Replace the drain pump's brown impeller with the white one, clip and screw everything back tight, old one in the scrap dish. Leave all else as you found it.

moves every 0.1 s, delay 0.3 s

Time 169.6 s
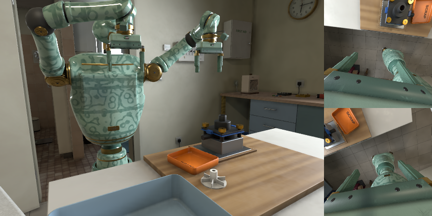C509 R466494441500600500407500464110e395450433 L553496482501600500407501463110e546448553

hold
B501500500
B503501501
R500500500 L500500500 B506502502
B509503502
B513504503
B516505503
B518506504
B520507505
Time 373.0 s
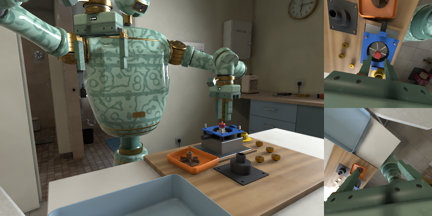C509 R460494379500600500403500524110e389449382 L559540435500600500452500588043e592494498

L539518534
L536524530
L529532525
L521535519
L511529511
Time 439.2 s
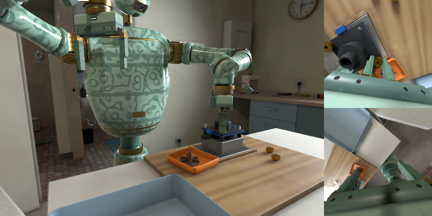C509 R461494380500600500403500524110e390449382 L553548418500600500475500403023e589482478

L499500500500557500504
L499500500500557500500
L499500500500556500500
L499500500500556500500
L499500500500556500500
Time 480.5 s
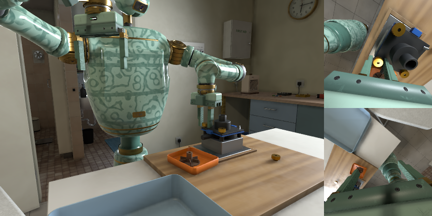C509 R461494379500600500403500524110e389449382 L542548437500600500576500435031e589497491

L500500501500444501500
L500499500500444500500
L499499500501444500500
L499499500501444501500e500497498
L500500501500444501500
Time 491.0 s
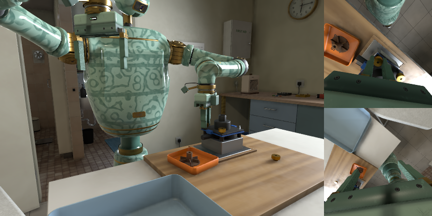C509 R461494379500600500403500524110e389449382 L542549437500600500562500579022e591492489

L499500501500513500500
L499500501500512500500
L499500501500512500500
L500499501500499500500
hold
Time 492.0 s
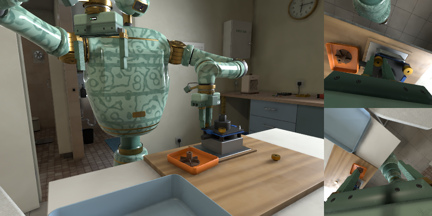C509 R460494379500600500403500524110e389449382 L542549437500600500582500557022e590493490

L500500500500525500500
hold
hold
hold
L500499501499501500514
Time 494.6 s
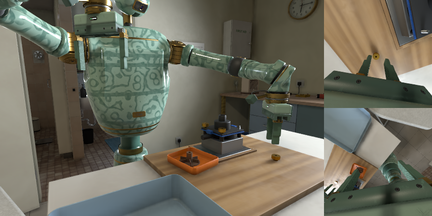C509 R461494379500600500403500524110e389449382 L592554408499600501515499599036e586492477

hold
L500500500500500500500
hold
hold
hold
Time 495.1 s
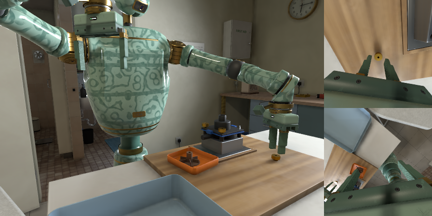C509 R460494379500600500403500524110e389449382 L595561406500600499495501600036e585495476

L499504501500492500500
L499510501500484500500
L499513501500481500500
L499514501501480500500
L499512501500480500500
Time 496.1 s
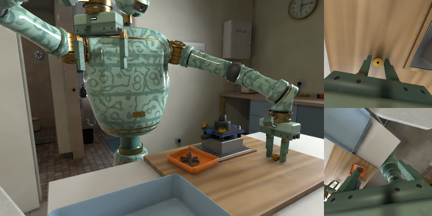C509 R460494379500600500403500524110e389449382 L595569406500600500453500588036e583498475

hold
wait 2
L500498500
L500491500
L499482502500499500500
L494470507500492500500
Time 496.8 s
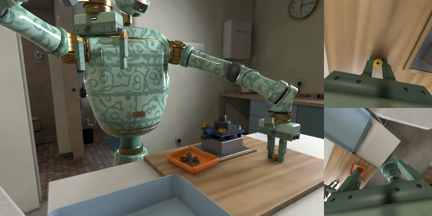C509 R461494379500600500403500524110e389449382 L595569406500600500452500588024e583498475

L487461513500485500500
L481458520500481500500
L476460525500480501500
L473464528500480501500
L471467530501480501500
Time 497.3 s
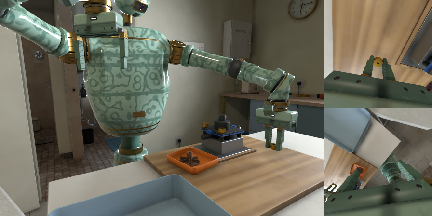C509 R461494379500600500403500524110e389449382 L592558408501600500443501582024e587493479

L471473530501480501500
L473480528501480501500
L480492520501480501500
L488501512501478501500
L494503505500467501500
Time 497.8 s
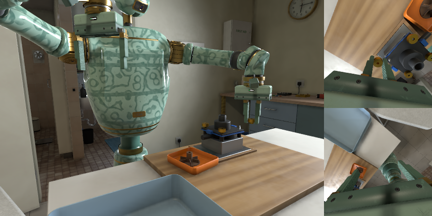C509 R460494379500600500403500524110e389449382 L578540422501600499417501556024e593482493

L498501502500457500500e501492500
L500499501500453500500
L500499500500451500500
L500500500500450501500
L499500500500450501500
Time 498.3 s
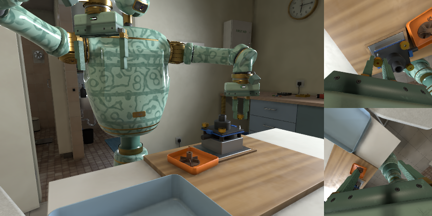C509 R461494379500600500403500524110e389449382 L572539428500600500400500505024e595479496

L500499501500450500500
L500499500500450500500
L500499500500450500500
L500499500500451500500
L500499501499451500500
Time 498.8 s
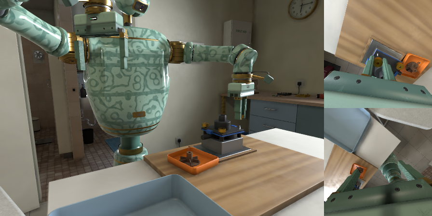C509 R461494379500600500403500524110e389449382 L572539428500600500434500425024e595476495

L499499501499453500500
L499499501500470500500
hold
L500500500
hold
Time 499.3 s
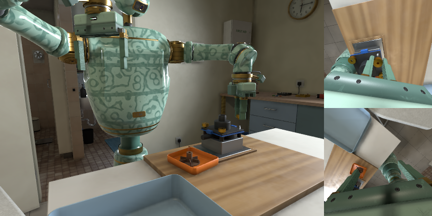C509 R461494379500600500403500524110e389449382 L572539428500600500518500402024e595473495

hold
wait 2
L500506500
L500512500
L500515500
L500514500
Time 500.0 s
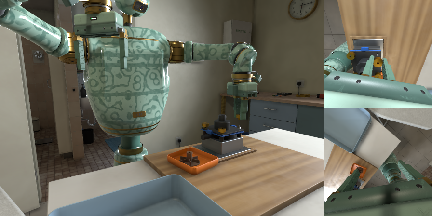C509 R460494379500600500403500524110e389449382 L572539428500600500527500404024e595473495

L500513501
L500511501500503500500
L499508500500522500500
L499502499500542500500
L499500500500552500500
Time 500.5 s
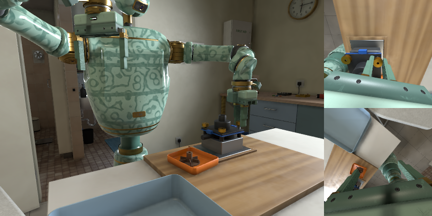C509 R461494379500600500403500524110e390449382 L572546428500600500527500404024e595476494

L499500500500555500500
L499500500500556500500
L499500500500556500500
L499500500500555500500
L499500501500555500500
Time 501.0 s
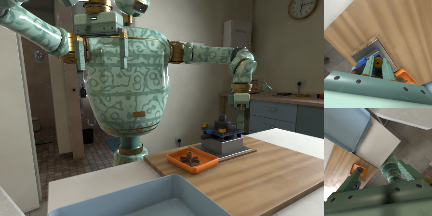C509 R461494379500600500403500524110e389449382 L572548428500600500459500409023e594479494

L500500501500554500500
L500500501500555499500e500502501
L500500501500555499500
L500500501500555500500
L500500501500554500500
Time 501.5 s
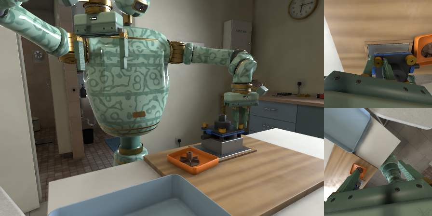C509 R460494379500600500403500524110e389449382 L572548428500600500401500487023e594482495

L500500501500554499500
L501500501500555499500
L501500501500555499500
L501500501500555500500
L501500500500555500500
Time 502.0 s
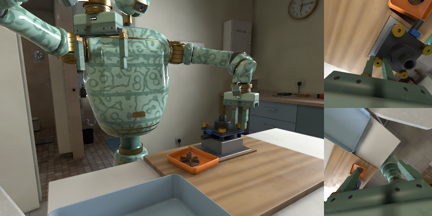C509 R460494379500600500403500524110e389449382 L571548428500600500429500570023e594484495

L501500500500555499500
L501501500499555499500
L501501500499554500500
L501501500500555500500
L501501500500555500500
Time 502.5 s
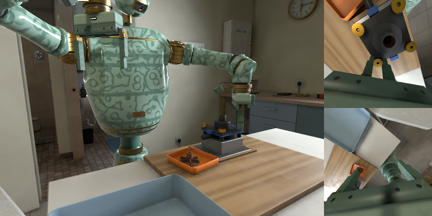C509 R460494379500600500403500524110e389449382 L571548428500600500521500598023e593487496

L501501500500554500500
L501501500499555500500
L500501500499554500500e499502500
L500501500500554499500
L500501500500551499500
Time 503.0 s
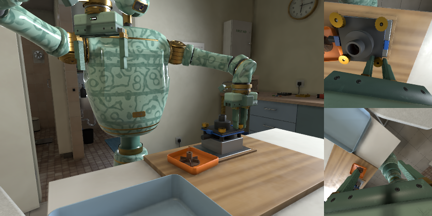C509 R460494379500600500403500524110e389449382 L572548428500600500594500535023e593490496

L500501500500532500500
hold
L500501500500502500500
hold
hold
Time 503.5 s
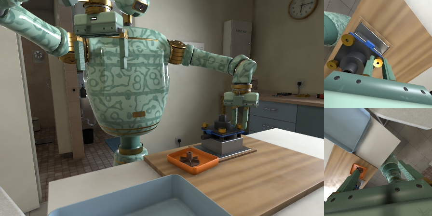C509 R460494379500600500403500524110e389449382 L572548428500600500581500442023e592491497

L500500500500500500500
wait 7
L500500500500496500510
L500500500500477500507
L499500500500457500500
L499500500500447500500
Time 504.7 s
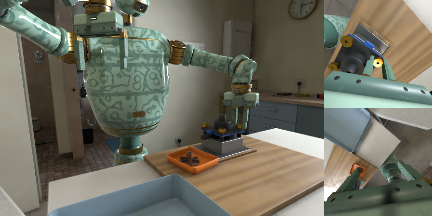C509 R460494379500600500403500524110e389449382 L572548428500600500580500440023e592491497

L500499500499446500500
L500500501500445500500
L500499500500445500500
L499499500500445500500
L500499500500445500500
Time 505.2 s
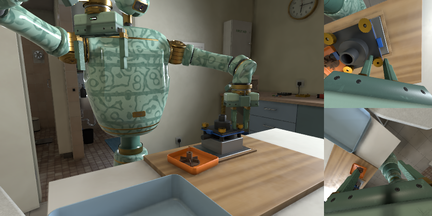C509 R460494379500600500403500524110e389449382 L572548428500600500600500507030e593489496

L500500500500445500500
L500500500500445500500
L499499500500445500500
L499499501500445500500
L500499501499446500500
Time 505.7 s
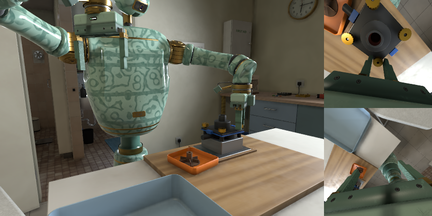C509 R460494379500600500403500524110e389449382 L572548428500600500546500589030e593487496

L500499500499446500500
L500500500500446501500
L499500500500445501500
L500500501500444500500
L500499500500445500500
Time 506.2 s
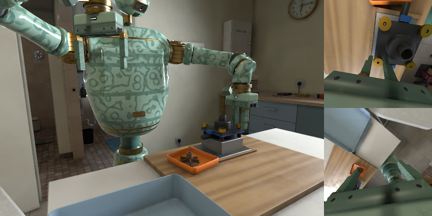C509 R460494379500600500403500524110e389449382 L572548428501600500450501587030e594485496

L500499500500445500500
L499499500500446501500e501492498
L500499501500445501500
L500499501500445500500
L500500501500446500500
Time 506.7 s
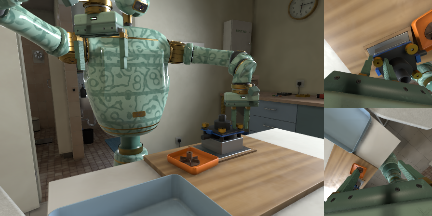C509 R460494379500600500403500524110e389449382 L572548428500600500400500504030e594482495

L499499500500446500500
L500500500500446500500
L500499500499445500500
L500499500499445500500
L499499500500452500487
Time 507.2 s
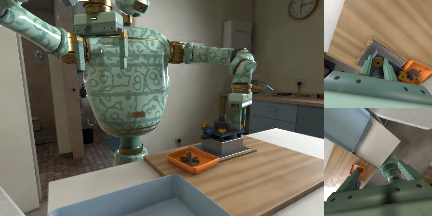C509 R460494379500600500403500524110e389449382 L572548428500600500444500417030e594479494

L499500500500491500500
L500500500500531500500
L500500500500552500500
L500500500500556500493
L500500500500556500500
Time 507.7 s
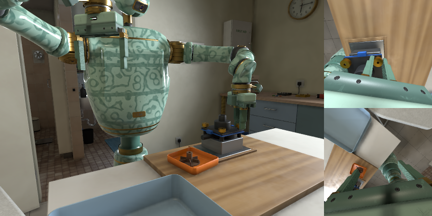C509 R461494379500600500403500524110e390449382 L572548428500600500520500402023e594477494

L500500500500555500504
L500500500500556500500
L500500500500556500500
L500500500500556500500e500501501
L500500500500555499500
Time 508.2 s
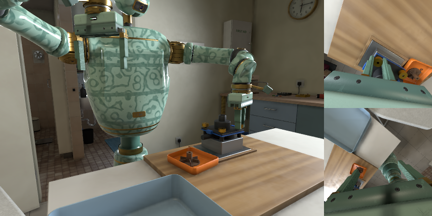C509 R460494379500600500403500524110e389449382 L572548428500600500426500433023e594480495

L500500500500556499500
L500500500500556500500
L500500501500556500500
L500500501500555499500
L500500501500556499500
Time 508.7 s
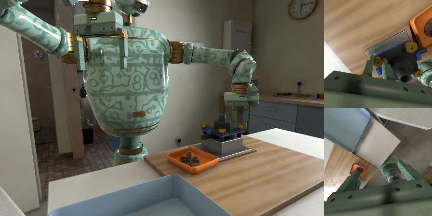C509 R460494379500600500403500524110e389449382 L572548428500600500404500528023e594482495

L500500500500556499500
L500500500500556500500
L500500500500556500500
L500500500500555500500
L500500500500557500500
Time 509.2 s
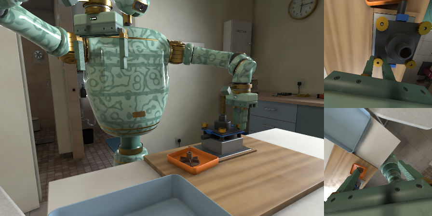C509 R460494379500600500403500524110e389449382 L572548428500600500474500597023e594485496

L500500500500555500500
L500500500499555500500
L500500500499556500500
L500500501500556500500
L500500501500556500500
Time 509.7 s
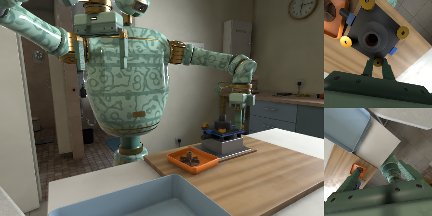C509 R460494379500600500403500524110e389449382 L572548428500600500569500572023e593488496

L500500501500555500500
L500500501500555500500
L500500501499552500500
L500500501499533500500
hold
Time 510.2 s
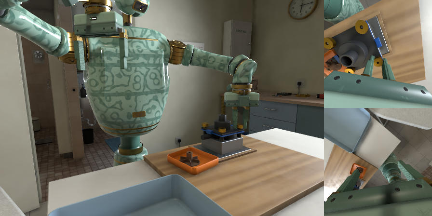C509 R460494379500600500403500524110e389449382 L572548428500600500598500479023e592491496

hold
hold
L500500501500477500510
L500500501500455500507e502492499
L500500500500445500500
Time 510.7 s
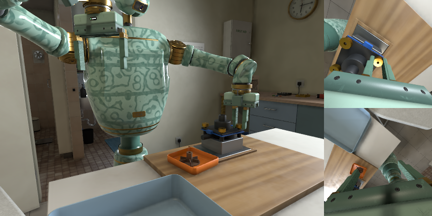C509 R460494379500600500403500524110e389449382 L572548428500600500575500434023e592492497

L500499500500444500500
L500499500500444500500
L500499500500445500500
L500500500500444500500
L499500500500444500500
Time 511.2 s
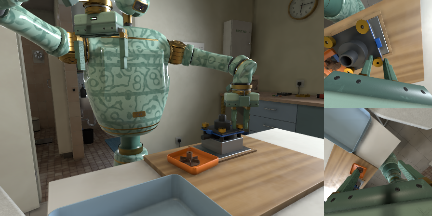C509 R461494379500600500403500524110e389449382 L572548428500600500600500502030e593489497

L499499500500445500500
L500499500500445500500
L500499501500444500500
L500499501500443500500
L499500500500445501500
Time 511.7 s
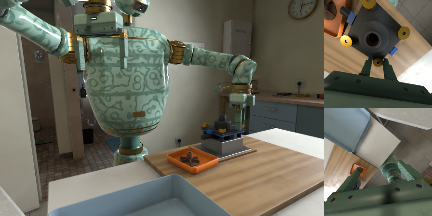C509 R460494379500600500403500524110e389449382 L572548428500600500552500585030e593487496

L500500500500444500500
L500500501500444500500
L499499500500444500500
L499499500500444501500
L500499500500445500500
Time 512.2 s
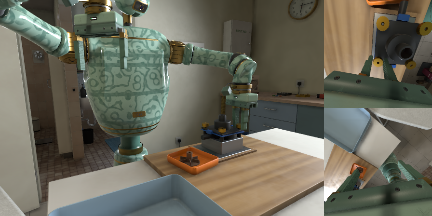C509 R460494379500600500403500524110e389449382 L572548428500600500454500589030e594485496

L500499500500445500500
L500500500500444500500e501492499
L500500501500444500500
L500499501499445500500
L499499500499445500500
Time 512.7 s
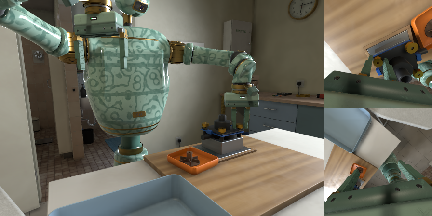C509 R461494379500600500403500524110e389449382 L572548428500600500400500507030e594482495

L500499500500444501500
L500500500500444501500
L500500500500444500500
L500499500500445500500
L500499501499453500488
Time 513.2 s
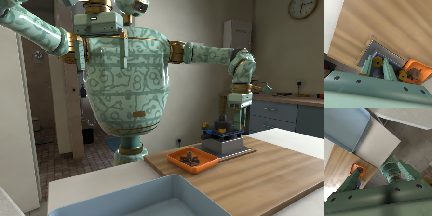C509 R460494379500600500403500524110e389449382 L572548428500600500442500419030e594479494

L499500501500490500500
L500500500500530500500
L500500500500552500500
L500500500500556500493
L500500500500556500504
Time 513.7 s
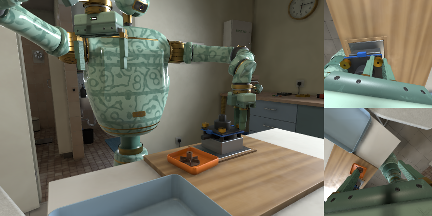C509 R460494379500600500403500524110e389449382 L572548428500600500514500401023e594477494

L500500500500556500500
L500500500500556500500
L500500500500555500500
L500500501500555500500e500501500
L500500501500556499500
